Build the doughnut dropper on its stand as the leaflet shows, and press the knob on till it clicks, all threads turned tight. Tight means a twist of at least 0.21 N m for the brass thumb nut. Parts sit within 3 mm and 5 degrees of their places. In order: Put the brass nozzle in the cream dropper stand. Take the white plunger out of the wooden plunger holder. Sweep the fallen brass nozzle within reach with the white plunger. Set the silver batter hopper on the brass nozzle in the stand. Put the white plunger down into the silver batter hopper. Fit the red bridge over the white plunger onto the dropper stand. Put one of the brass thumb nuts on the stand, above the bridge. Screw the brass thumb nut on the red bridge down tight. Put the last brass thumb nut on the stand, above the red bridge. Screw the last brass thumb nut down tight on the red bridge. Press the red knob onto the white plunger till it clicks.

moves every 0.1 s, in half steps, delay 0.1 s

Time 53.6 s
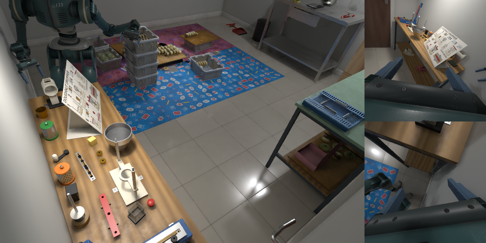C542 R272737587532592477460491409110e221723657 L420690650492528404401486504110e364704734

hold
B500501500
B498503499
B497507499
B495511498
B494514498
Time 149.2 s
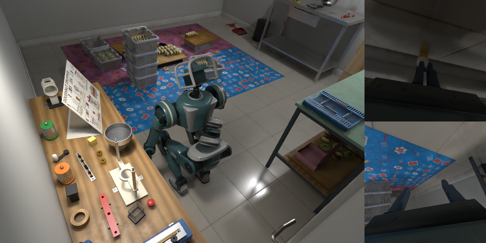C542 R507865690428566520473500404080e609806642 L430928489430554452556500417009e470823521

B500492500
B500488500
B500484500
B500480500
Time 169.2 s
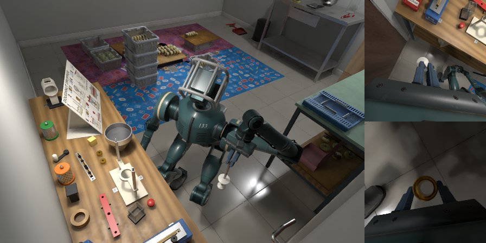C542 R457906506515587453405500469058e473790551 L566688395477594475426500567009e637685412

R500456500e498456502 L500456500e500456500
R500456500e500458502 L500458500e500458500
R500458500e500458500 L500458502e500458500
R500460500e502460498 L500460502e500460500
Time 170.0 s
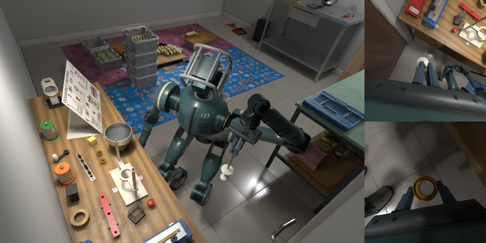C542 R457888506515587453405500469058e473772551 L566670395477594475426500567009e637667412

R500454498e499456504 L502456500e500458500
R500456500e500456502 L500456500e500456500
R498456500e500456502 L500456500e498456500
R500456500e500458500 L500458500e500458500
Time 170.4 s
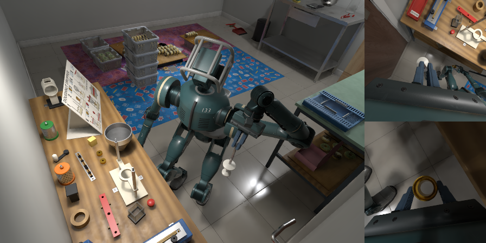C542 R457879506515587453405500469058e473763551 L566661395477594475426500567009e637658412

R500456500e500456502 L500456502e500458500
R500456500e500456502 L500456502e500456500
R500456500e500458502 L500456500e500458500
R500458500e500458500 L500458500e500458500
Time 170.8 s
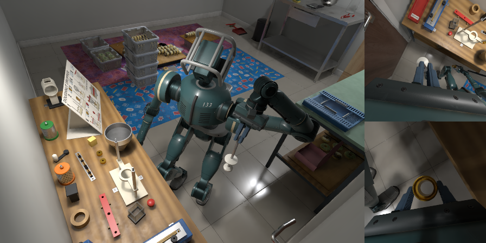C542 R457870506515587453405500469058e473754551 L566652395477594475426500567009e637649412

R500458500e500458498 L500460500e500458500
R500458500e500458498 L500458500e500458500
R500454500e499456504 L502456500e500456500
R500456500e500458502 L500458500e500458500
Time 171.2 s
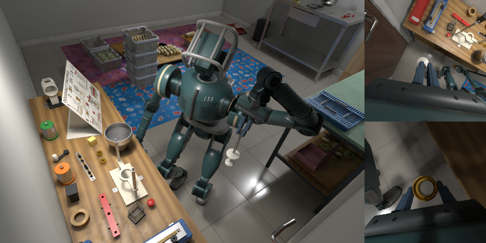C542 R457861505515587453405500469058e473745551 L566643395477594475426500567009e637640412

R498458502e500458500 L500458500e500458500
R500458500e500458500 L500456500e500458500
R500458500e500458500 L500458500e500458500
R500464500e502462491 L500464502e504462499
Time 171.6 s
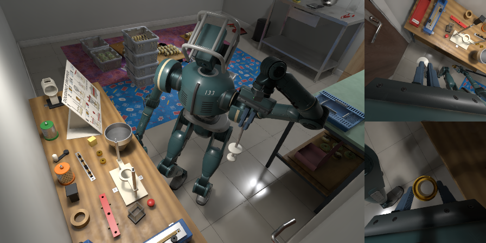C542 R457853506515587453405500469058e473736550 L566635395477594475426500567009e637631412

R500472500e503468483 L500472500e506468501
R500480500e502478487 L502480500e504478501
R500488500e501488496 L502488500
R500494500
